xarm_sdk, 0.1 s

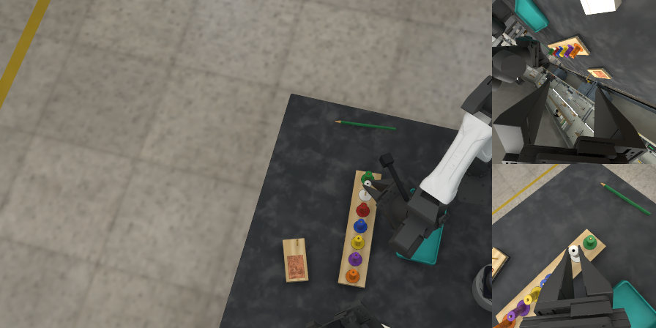R 303 -177 83, 56 -43 -70, -60 -80 1, 15. L 302 141 120, 16 -85 -50, 79 42 -45, 75. Camera 342 571 1801, 13 -40 -91, -98 -17 -7
right.set_servo_cartesian([303.4, -176.9, 83.4, 178.9, -45.3, -36.1])
right.set_gripper_position(166)
left.set_servo_cartesian([301.9, 141.3, 120.0, -137.8, 47.5, 151.7])
left.set_gripper_position(850)

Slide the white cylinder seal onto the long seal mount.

right.set_servo_cartesian([303.7, -176.5, 83.2, 179.2, -45.3, -36.2])
right.set_gripper_position(53)
left.set_servo_cartesian([301.9, 141.3, 119.9, -137.8, 47.4, 151.6])
